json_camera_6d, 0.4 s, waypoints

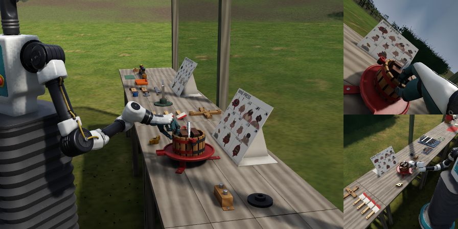R 6 95 1676, 45 83 33, 88 -48 2, 8, tips 15 34 124, 24 58 125, 7 58 125, -11 43 56, -22 42 51. Base. Camera 684, -1 -96 -28
{"arm": {"position": [0.006, 0.095, 1.676], "rotation": [-0.181, -0.282, 0.942, 0.876, -0.482, 0.024], "gripper": 0.008, "thumb": [0.015, 0.034, 0.124], "index": [0.024, 0.058, 0.125], "middle": [0.007, 0.058, 0.125], "ring": [-0.011, 0.043, 0.056], "little": [-0.022, 0.042, 0.051]}, "base": [0.000, 0.000, 0.000]}

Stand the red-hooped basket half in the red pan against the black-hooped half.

{"arm": {"position": [0.006, 0.088, 1.674], "rotation": [-0.181, -0.282, 0.942, 0.875, -0.483, 0.023], "gripper": 0.013, "thumb": [0.015, 0.033, 0.124], "index": [0.023, 0.060, 0.125], "middle": [0.007, 0.061, 0.125], "ring": [-0.010, 0.043, 0.056], "little": [-0.022, 0.042, 0.051]}, "base": [0.000, 0.000, 0.000]}
